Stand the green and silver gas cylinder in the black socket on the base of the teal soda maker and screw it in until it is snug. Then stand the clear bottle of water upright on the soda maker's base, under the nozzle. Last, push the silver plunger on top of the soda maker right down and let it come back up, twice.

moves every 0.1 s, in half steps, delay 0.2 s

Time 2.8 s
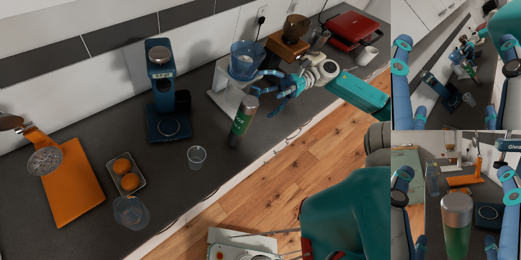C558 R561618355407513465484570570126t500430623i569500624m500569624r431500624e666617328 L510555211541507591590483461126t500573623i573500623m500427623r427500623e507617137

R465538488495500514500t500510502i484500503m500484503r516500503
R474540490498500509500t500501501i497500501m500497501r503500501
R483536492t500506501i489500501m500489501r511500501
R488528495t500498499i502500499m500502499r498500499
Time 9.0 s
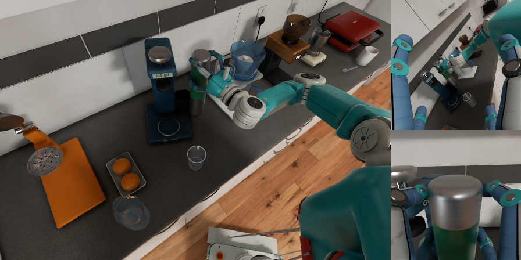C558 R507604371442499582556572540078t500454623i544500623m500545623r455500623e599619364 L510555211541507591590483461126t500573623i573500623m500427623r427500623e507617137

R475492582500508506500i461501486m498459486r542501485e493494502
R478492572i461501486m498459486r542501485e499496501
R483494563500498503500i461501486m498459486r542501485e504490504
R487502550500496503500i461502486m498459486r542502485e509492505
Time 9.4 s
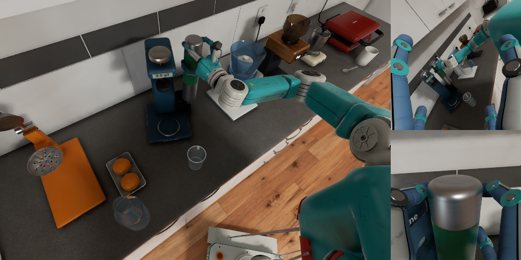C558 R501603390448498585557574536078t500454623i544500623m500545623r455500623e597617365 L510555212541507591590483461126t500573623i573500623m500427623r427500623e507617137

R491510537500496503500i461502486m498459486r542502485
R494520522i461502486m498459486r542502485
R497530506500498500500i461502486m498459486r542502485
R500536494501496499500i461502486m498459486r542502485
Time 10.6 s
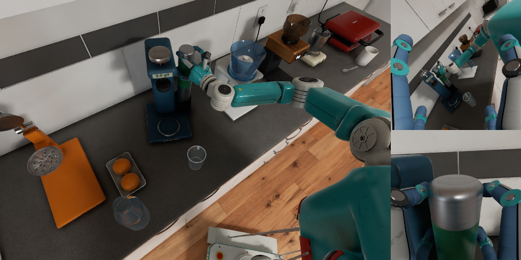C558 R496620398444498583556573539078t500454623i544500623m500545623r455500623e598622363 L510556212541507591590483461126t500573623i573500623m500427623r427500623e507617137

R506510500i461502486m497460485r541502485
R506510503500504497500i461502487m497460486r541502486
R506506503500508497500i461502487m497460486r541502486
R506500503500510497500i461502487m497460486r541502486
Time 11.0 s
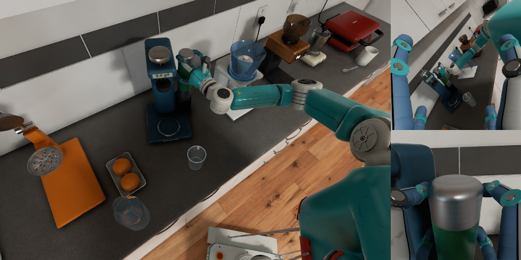C558 R496624398444497583556573540078t500454623i544500623m500545623r455500623e598624362 L510556212541507591590483461126t500573623i573500623m500427623r427500623e507617137

R504496504500514497500i461502486m497460485r541502485
R503496506499516499500i461502486m497460485r541502485
R502498507499516499500i461502487m497460486r541502486
R503498506499512499500i461502487m497460486r541502486 L504496498
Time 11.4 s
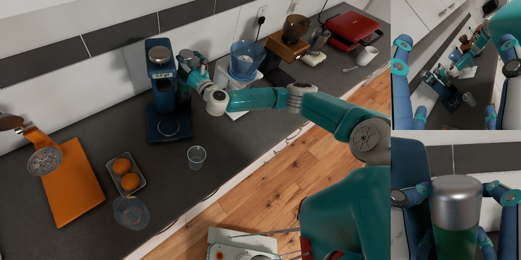C558 R496625399450498587558573535078t500454623i544500623m500545623r455500623e595626360 L510556211541507591590483461126t500573623i573500623m500427623r427500623e507617137

R503498503500510497500i461502487m497460486r541502486
Ri461502487m497460486r541502486
R504498501501502499500i461502487m497460486r541502486
Ri461502487m497460486r541502486
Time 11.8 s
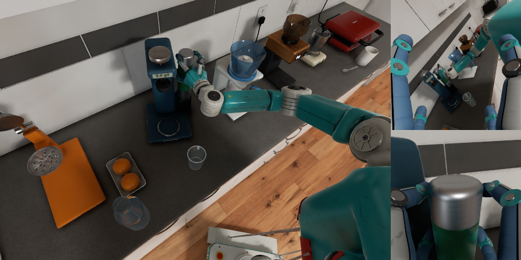C558 R496625400459499591561574528078t500454623i544500623m500545623r455500623e590628359 L510555211541507591590483461126t500573623i573500623m500427623r427500623e507617137

Ri461502487m497460486r541502486
Ri461502487m497460486r541502486
R503494500500500500500i461502487m497460486r541502486
Ri461502487m497460486r541502486
Ri461502486m497459485r541502485
Ri461502487m497459486r541502486
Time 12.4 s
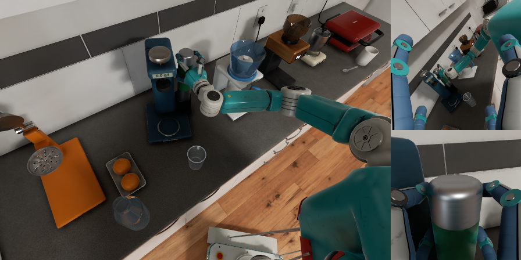C558 R496625400459499591561574527078t500454623i544500623m500545623r455500623e590628358 L510555211541507591590483461126t500573623i573500623m500427623r427500623e507617137

R504498498t500516498i475501495m498474495r526501495
Rt500503500i495500500m500495500r505500500
R504500501501500499500t500499500i501500500m500501500r499500500
Rt500498500i502500500m500502500r498500500
Rt500497500i503500500m500503500r497500500
Rt500496500i506500500m500505500r496500500
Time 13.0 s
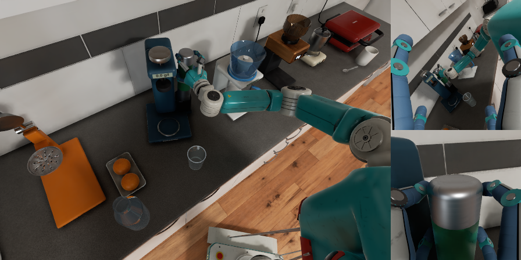C558 R496625401459499591561574528082t500452623i546500623m500547623r452500623e590628358 L510555211541507591590483461126t500573623i573500623m500427623r427500623e507617137

Rt500496500i506500500m500505500
Rm500503500r497500500
Rt500499500i501500500
Rt500501500
Rr501500500
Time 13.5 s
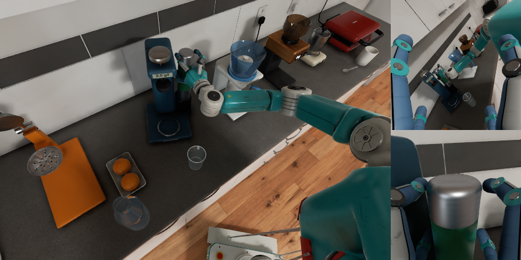C558 R496625401459499591561574528092t500447623i552500623m500552623r447500623e590628359 L510555211541507591590483461126t500573623i573500623m500427623r427500623e507617137

R501496499
R501494499t500501500
R503492497
R507492490
R516492477
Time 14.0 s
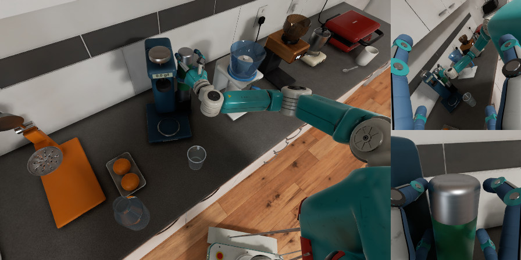C558 R496625400459499591561574528091t500448623i552500623m500552623r448500623e590628359 L510555211541507591590483461126t500573623i573500623m500427623r427500623e507617137

R522490463
R526488456
R526482456500498497500t500505500i495500500m500495500r505500500
R522470469497494494500
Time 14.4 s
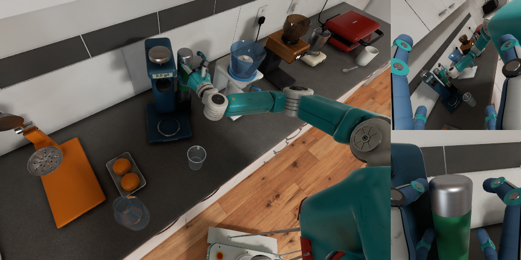C558 R499624396459499591561574528090t500448623i552500623m500552623r448500623e592628359 L510555211541507591590483461126t500573623i573500623m500427623r427500623e507617137

R518460484494492492500i495500500m500495500r505500500
R512454492492490490500t500502500i495500500m500495500r505500500
R508450497492490490500i495500500m500495500r505500500
R508448497492490490500t500502500i495500500m500495500r505500500
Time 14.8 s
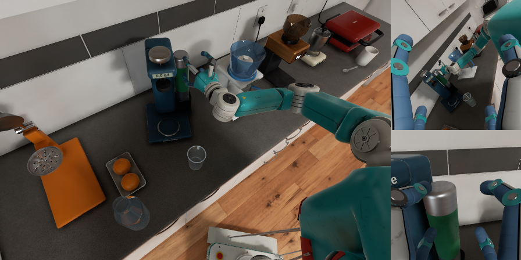C558 R503617388455504589563572529081t500453623i547500623m500547623r453500623e596626360 L510555211541507591590483461126t500573623i573500623m500427623r427500623e507617137

R508448497492488490500t500505500i495500500m500495500r505500500
R508452500492488490500i495500500m500495500r505500500e515446525
R504458504492490490500t500505500i495500500m500495500r505500500e510436525
R495470512491494492500t500505500i495500500m500495500r505500500e505444521
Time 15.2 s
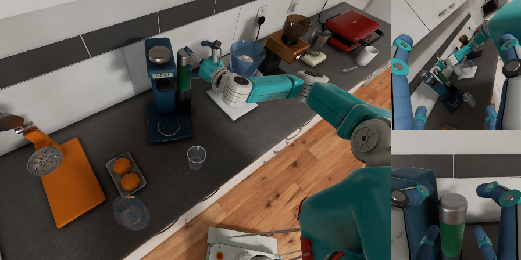C558 R505608388449512585566569530074t500455623i542500623m500542623r457500623e599618365 L510555211541507591590483461126t500573623i573500623m500427623r427500623e507617137

R487482518491494492500t500505500i495500500m500495500r505500500e496454513
R483492522491496492500t500505500i495500500m500495500r505500500e493462510
R481496524491498492500t500505500i495500500m500495500r505500500
R480498525491498492500t500505500i495500500m500495500r505500500
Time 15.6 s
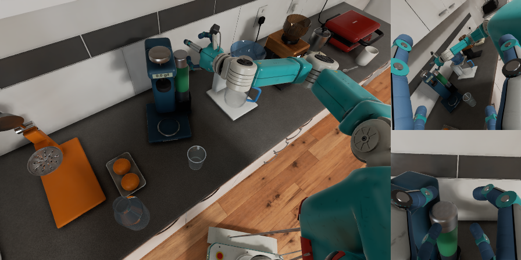C558 R503601391445522580569566529061t500462623i536500623m500536623r464500623e600605370 L510555211541507591590483461126t500573623i573500623m500427623r427500623e507617137

R479498524493496493500t500505500i495500500m500495500r505500500e488472505
R480498522494496492500t500505500i495500500m500495500r505500500e489464506
R484500521494498492500t500505500i495500500m500495500r505500500e489480503
R489502515t500505500i495500500m500495500r505500500e489494501
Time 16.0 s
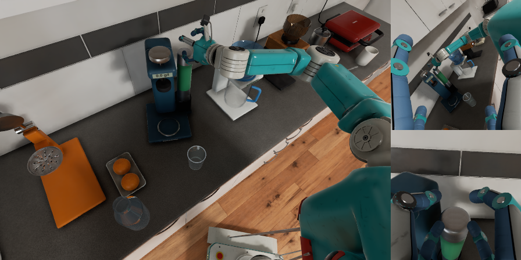C558 R498602396444530578572564527050t500468623i531500623m500531623r469500623e597599371 L510555211541507591590483461126t500573623i573500623m500427623r427500623e507617137

R492506509497500497500t500505500i495500500m500495500r505500500
R497508503t500505500i495500500m500495500r505500500
R499508499t500505500i495500500m500495500r505500500
R499508499t500505500i495500500m500495500r505500500
